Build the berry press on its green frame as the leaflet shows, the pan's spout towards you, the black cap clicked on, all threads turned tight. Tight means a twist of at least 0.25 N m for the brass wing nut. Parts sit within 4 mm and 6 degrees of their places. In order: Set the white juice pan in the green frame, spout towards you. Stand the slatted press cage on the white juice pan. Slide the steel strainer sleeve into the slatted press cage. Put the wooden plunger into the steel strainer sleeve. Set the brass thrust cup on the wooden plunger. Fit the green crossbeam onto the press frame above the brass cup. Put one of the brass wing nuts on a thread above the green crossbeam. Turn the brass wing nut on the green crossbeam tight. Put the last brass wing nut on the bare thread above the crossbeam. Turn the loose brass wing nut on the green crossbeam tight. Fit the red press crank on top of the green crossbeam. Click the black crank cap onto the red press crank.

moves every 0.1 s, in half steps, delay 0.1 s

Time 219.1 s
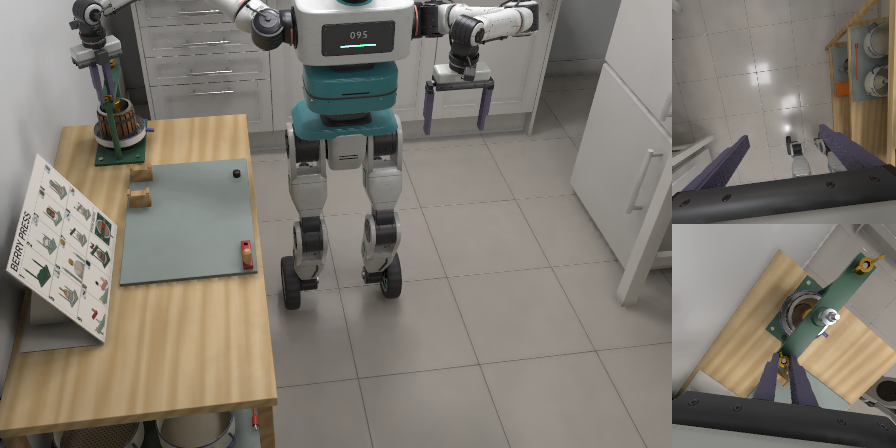C541 R340789707500600499588500548019e393713760 L579764635500600500401500484128e624715692

R501500504503566500500
R501500504501538502500e502494499
R501500504500508500500
R500500500500476500500
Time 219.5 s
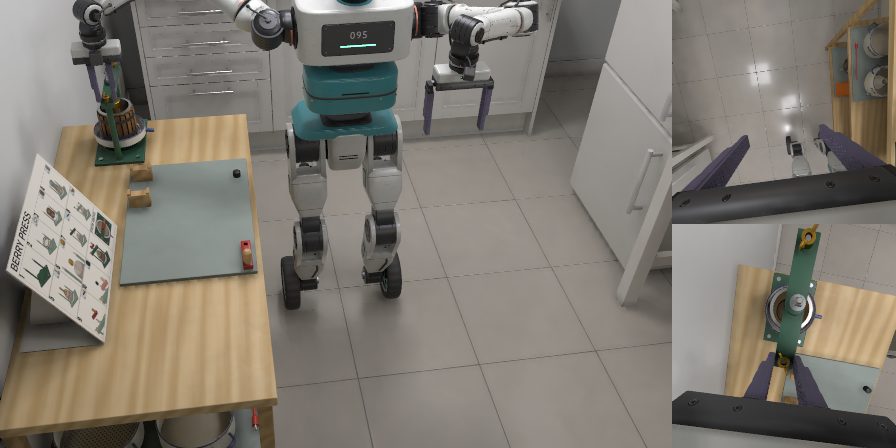C541 R340789707500600500598500518044e394711759 L579764635500600500401500484128e624715692

R500500500502448499500
R499500498500422500500
R500500500500406500500
R500500500500400500500e495524509
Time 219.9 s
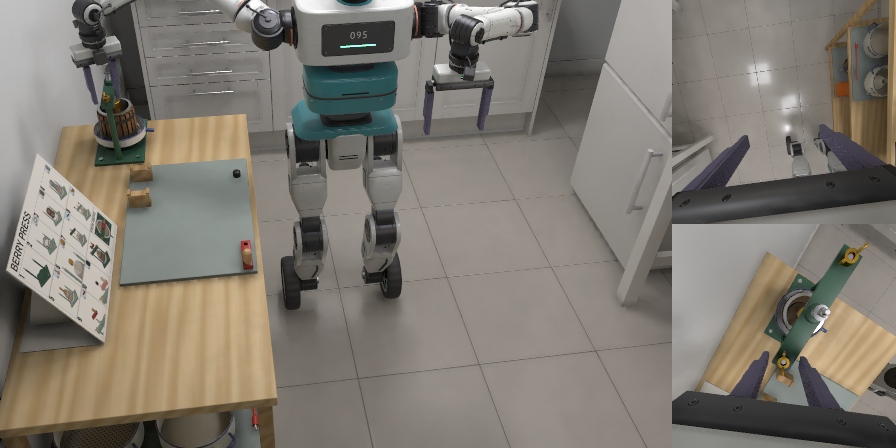C541 R340789707500600500580500559055e393713760 L579764635500600500401500484128e624715692

R500500500500400500500
R500500500500400500500
R502500499500398500500e495520507
R502500499500398500500
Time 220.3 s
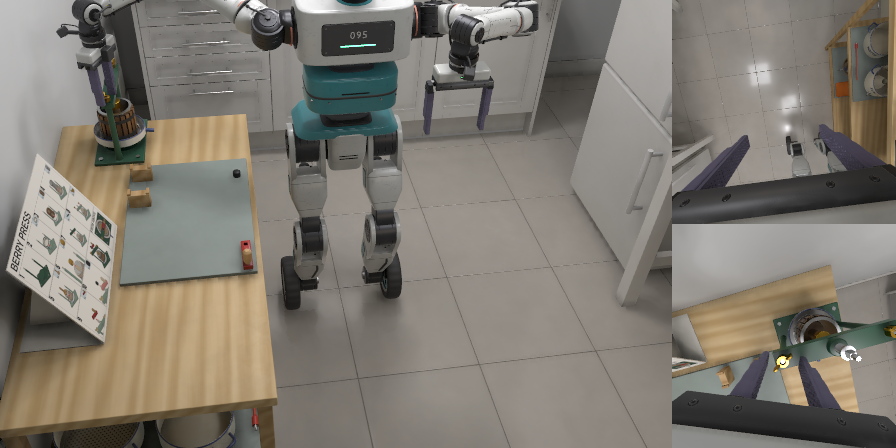C541 R340789708500600500517500598055e392717761 L579764635500600500401500484128e624715692

R500500500500398500500
R500500500500400500500e497520505
R500500500500400500500
R500502500500398500500
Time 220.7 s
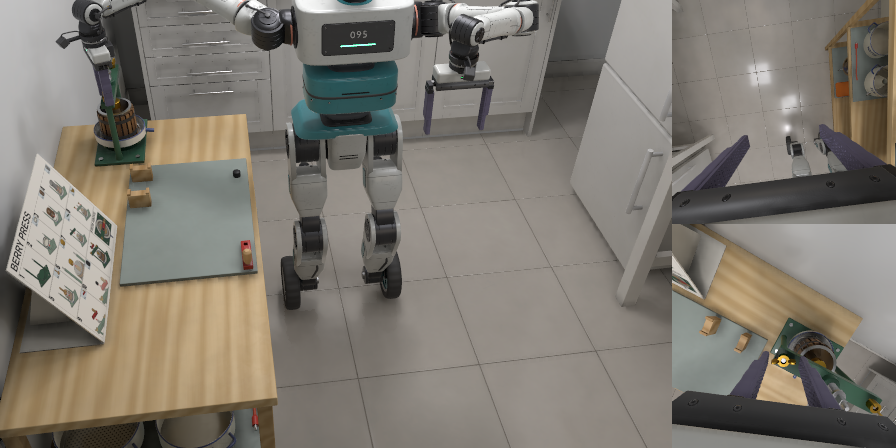C541 R340789707500600500444500583055e391721762 L579764635500600500401500484128e624715692

R500500500500398500500
R500500500500400500500e497516502
R500500500500402500500
R500500500500416500500
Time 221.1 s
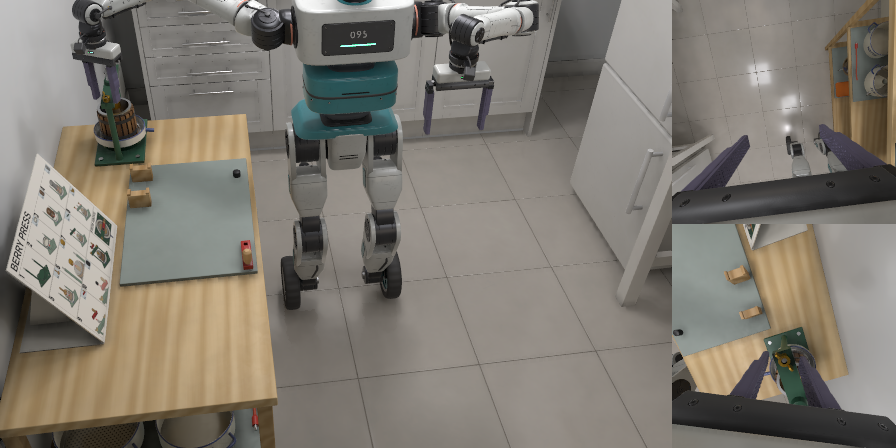C541 R340789707500600500402500521055e391724763 L579764635500600500401500484128e624715692

R500500500500434500500
R500500500500464500500
R500500500500488500500
hold
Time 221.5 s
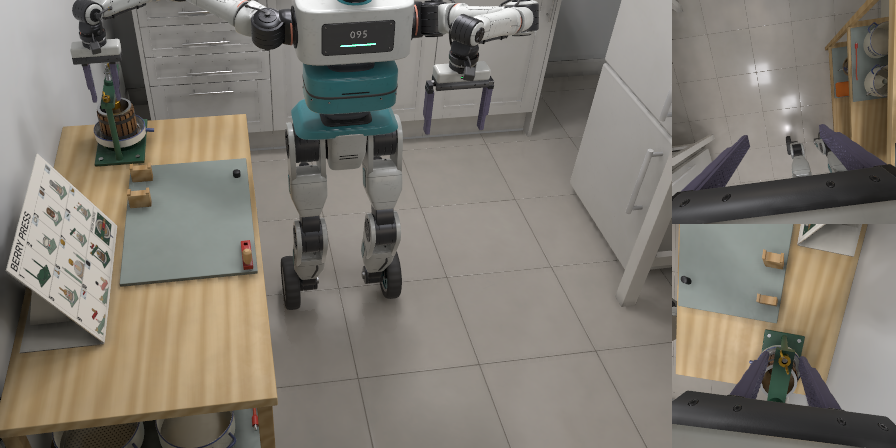C541 R340789707500600500402500482055e391726763 L579764635500600500401500484128e624715692

R500500500500500500460
R500500500500502500460
R500500500500502500460
R500500500500500500460
